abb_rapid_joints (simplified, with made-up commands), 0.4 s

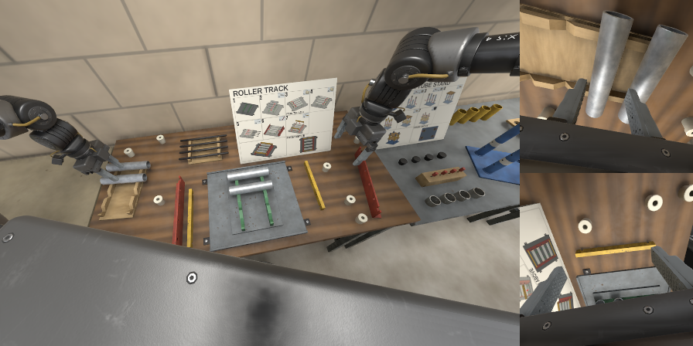R joints 111 22 -125 93 -58 21 44, 561 -200 201, -4 8 -100, -90 -44 0, 110. L joints 81 79 -104 80 -64 14 17, 398 618 77, 5 -20 -98, 96 27 -1, 50. Torso joints 822. Base. Head 10 57. Camera 119 13 664, 53 10 -84, 18 -98 0
T_ROB_R: MoveAbsJ [110.5,22.4,-125.3,92.9,-58.3,21.2,43.8], v10, fine, tool0;
T_ROB_R: g_MoveTo 110.0;
T_ROB_L: MoveAbsJ [81.3,79.4,-103.9,79.7,-64.5,14.0,16.9], v10, fine, tool0;
T_ROB_L: g_MoveTo 50.3;
Set_torso [822.2];
Set_base [0.0,0.0,0.0];
Set_head [10.4,57.3];

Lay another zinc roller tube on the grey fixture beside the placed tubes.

T_ROB_L: MoveAbsJ [79.7,79.3,-104.1,80.3,-62.4,13.6,17.6], v30, fine, tool0;
